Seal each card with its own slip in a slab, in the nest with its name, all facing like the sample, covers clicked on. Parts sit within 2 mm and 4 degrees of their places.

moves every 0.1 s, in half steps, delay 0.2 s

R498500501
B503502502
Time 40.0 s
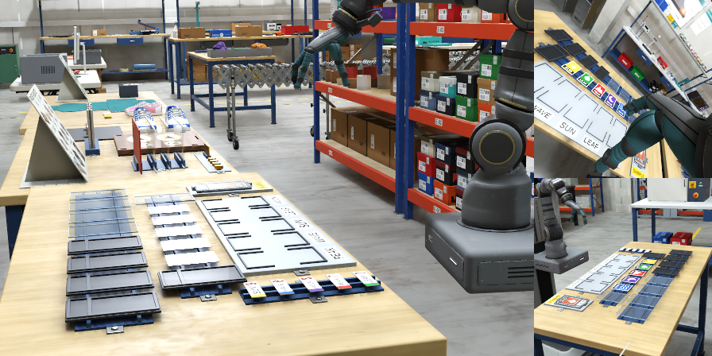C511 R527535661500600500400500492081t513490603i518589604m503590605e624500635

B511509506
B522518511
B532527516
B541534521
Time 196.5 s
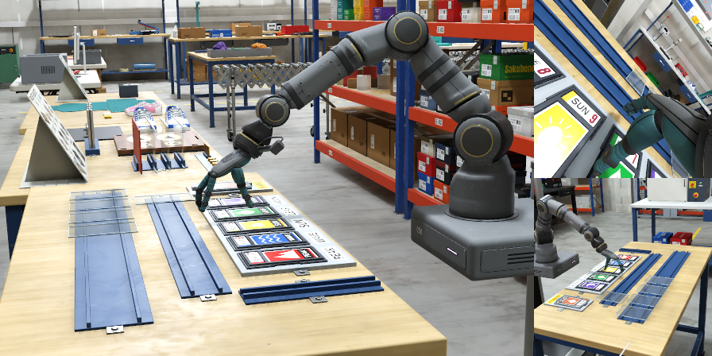C511 R477596655500600500403500477081t513489603i518589604m503589605e571513675

B521469500
B526461500
B530454500
B534449500
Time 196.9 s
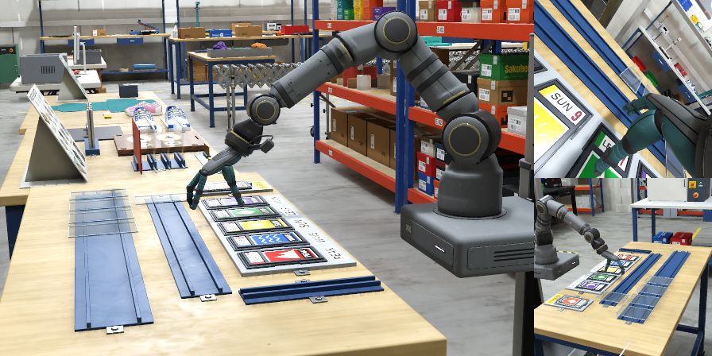C511 R470596661500600500403500477081t513489603i518589604m503590605e564513681

B537445500
B539442500
B540440499
B540440499
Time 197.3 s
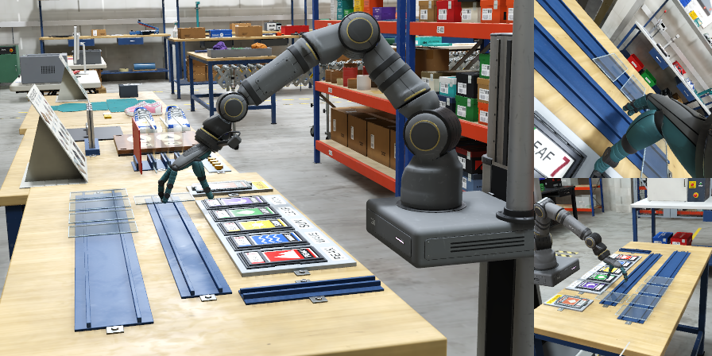C511 R453596678500600500403500477081t513489603i518589604m503590605e546513698

B539442500
B536446500
B533451500
B529456500
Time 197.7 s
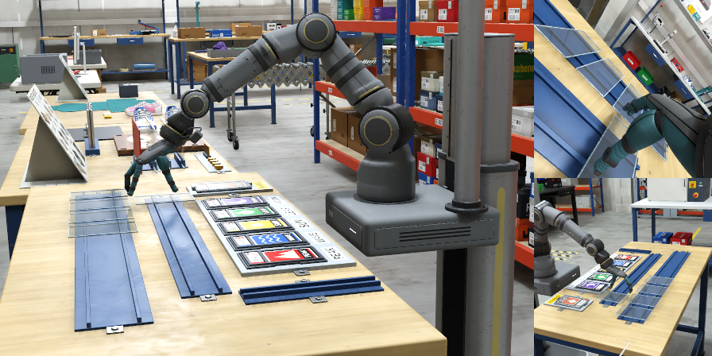C511 R431596699500600500403500477081t513489603i518589604m503590605e525513718

B525463500
B519471500
B513481500
B507490500
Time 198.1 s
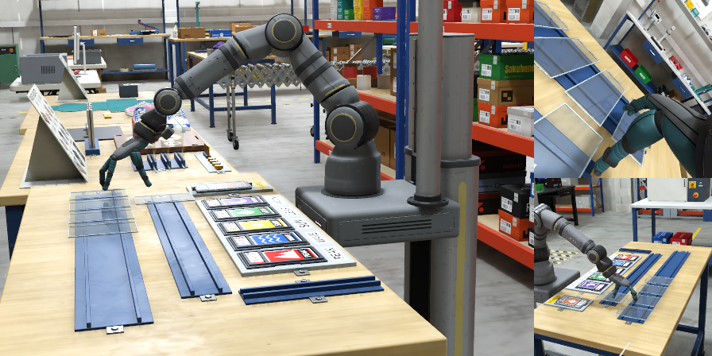C511 R415596714500600500403500477081t513489603i518589604m503590605e509513734

hold
hold
hold
hold
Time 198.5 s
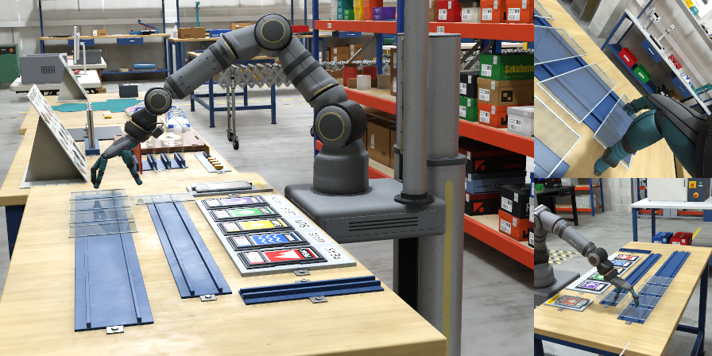C511 R410596718500600500403500477081t513489603i518589604m503590605e504513738

R498500501500502500500
R497494500500516500500
R496488501500532500500
R491484502500542500500
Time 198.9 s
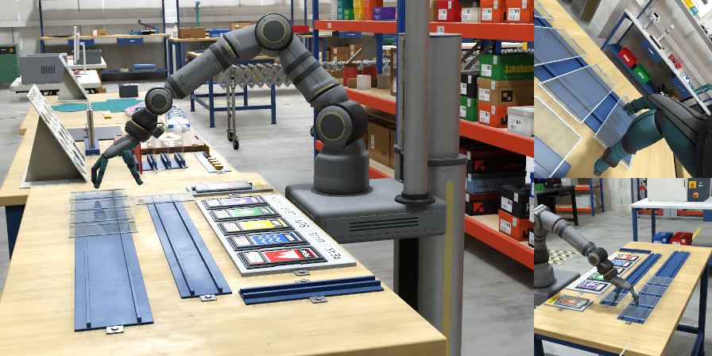C511 R410596718500600500402500478081t513489603i518589604m503590605e504513738

R489486502500546500500
R484488503501546502500
R483490504500546503500
R483494504500546503500
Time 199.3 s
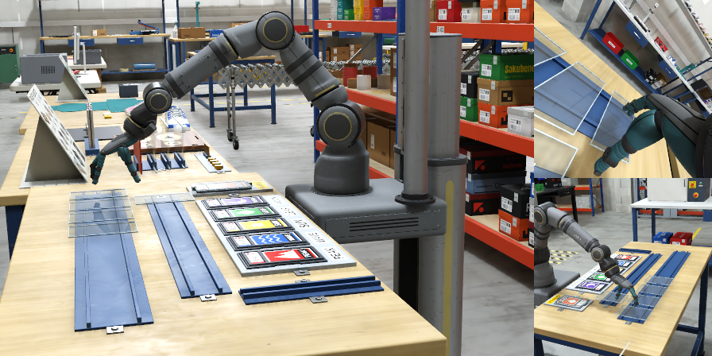C511 R409594718501600500400501503081t513489603i518589604m503590605e504511729

R481496506500548500500
R480498504500548500500
R480498504500546500500
R483502504501546502500
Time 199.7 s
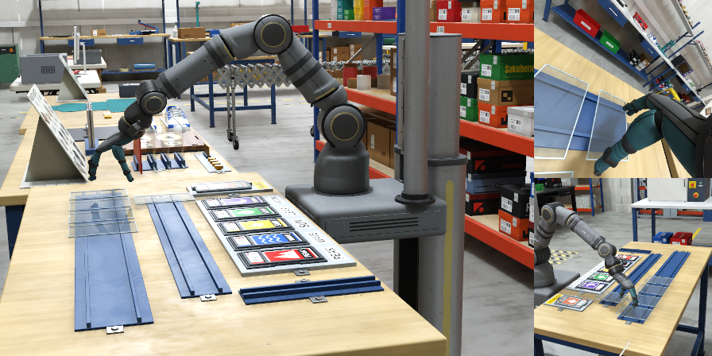C511 R406593719500600500405500531081t513489603i518589604m503590605e503512720

R483502504501546502500
R481504503501546502500
R481504503498546501500
R483508504500546500500
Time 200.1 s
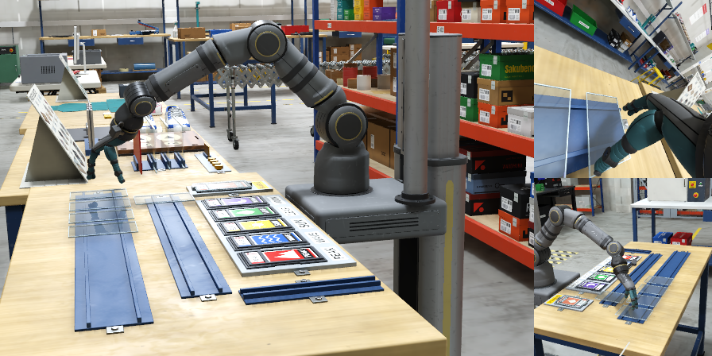C511 R402593720499600500417499556081t513489603i518589604m503590605e499516713

R483510504500546500500
R485512505501546502500
R487512503501546502500
R490514504500546500500
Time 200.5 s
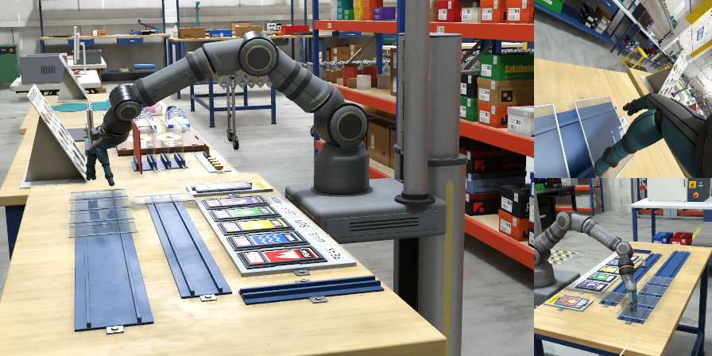C511 R399595720499600500436499577081t513489603i518589604m503590605e494522708

R490516504500546500500
R493518501498546501500
R496516501500544503500
R498512501500530500500
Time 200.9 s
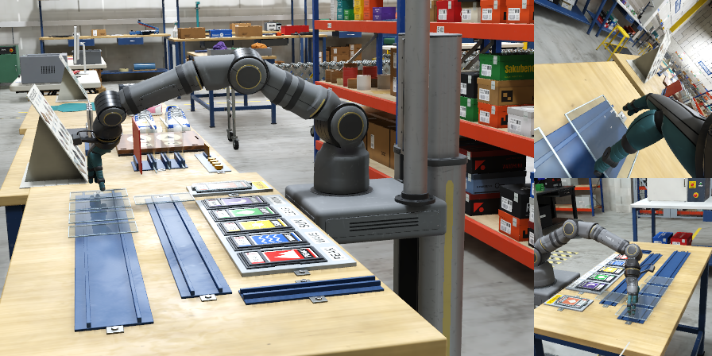C511 R397597721498600501460499592081t513489603i518589604m503590605e488531706

R498506501500516500500
hold
hold
hold
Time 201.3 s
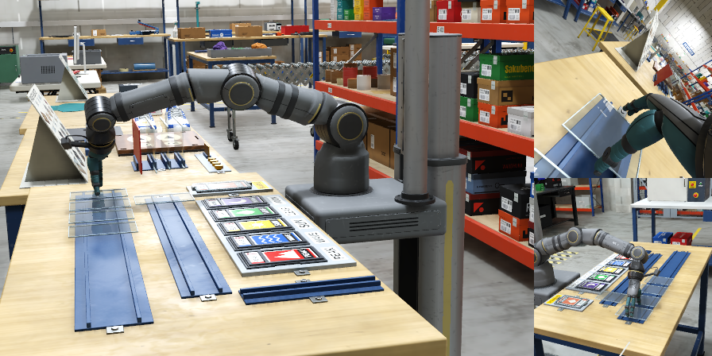C511 R397599721498600501477499597081t513489603i518589604m503590605e484540705

R501510502
R504518502
R504522502
R501518502
hold
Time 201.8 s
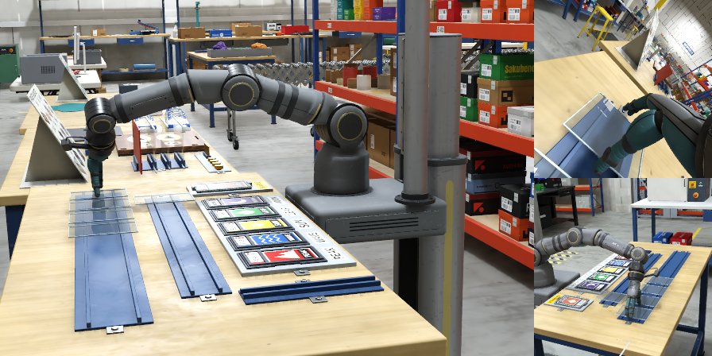C511 R397601721498600501477499597081t513489603i518589604m503590605e484540705

hold
hold
R501500502t500504501i500497501m500496500
Rt500507501i500495501m500494500
Rt500504501i500495501
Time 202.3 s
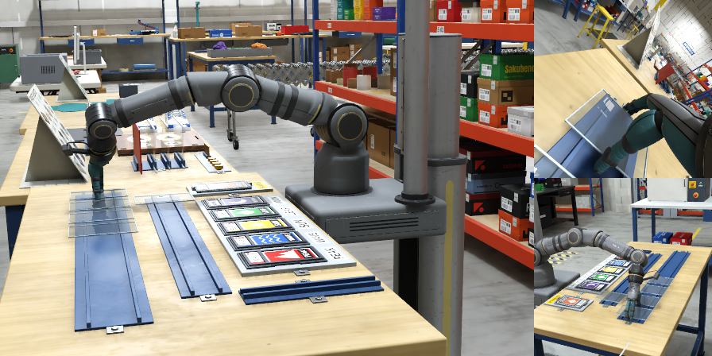C511 R397603721498600501477499597081t513489603i518589604m503590605e483541705

Rt500501501i500501500m500494500
Rt500502502i500501500m500499501
Rt500506502i500499500
hold
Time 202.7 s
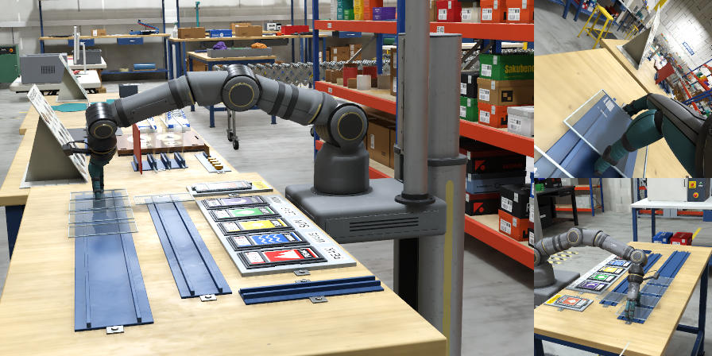C511 R397603721498600501477499597081t513489603i518586605m503584605e484541705

Ri500497501m500498500
Rt499505501i500496501m500496500
hold
hold
hold
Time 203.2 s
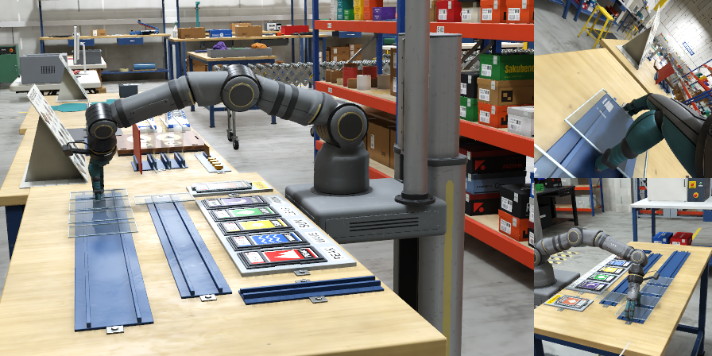C511 R397603721498600501477498597080t513492604i518586605m503584605e484541705

R500494500
R503486500
R513474497
R529468491
R554466483
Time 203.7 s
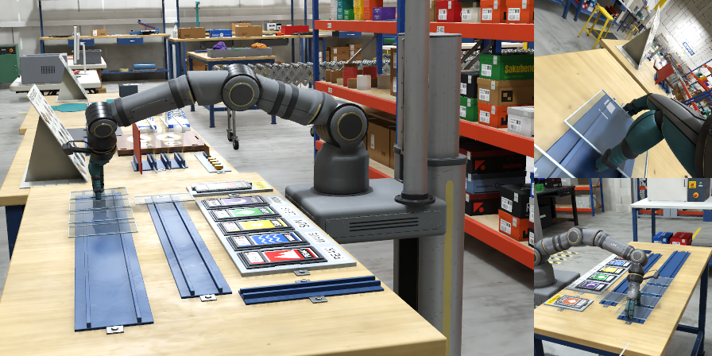C511 R398602721498600501477499597080t513492604i518585605m503584605e484540705

R577472476
R599476470e573406487
R612482467t501505502
R617486464
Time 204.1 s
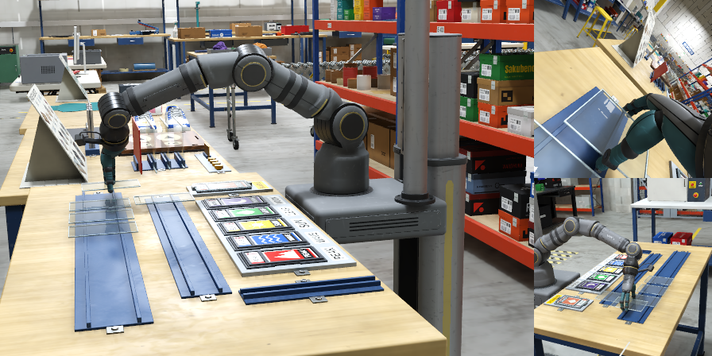C511 R407597717497600501477499597080t513492604i518585605m503584605e490530702

R617490464
R617494464
R617496464
R617498464
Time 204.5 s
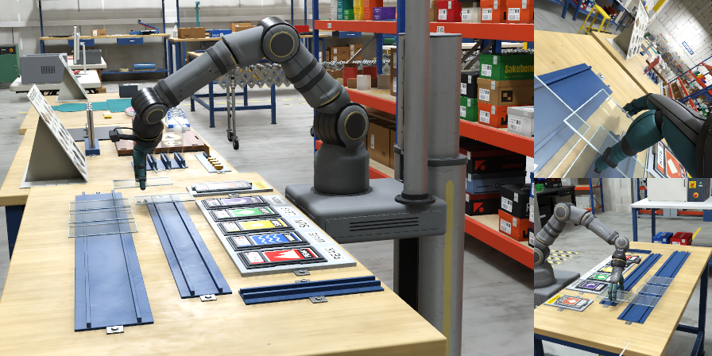C511 R428594711497600501477498597080t513492604i518585605m503584605e505515701

R617498464
R617500464
R617502464
R615506464
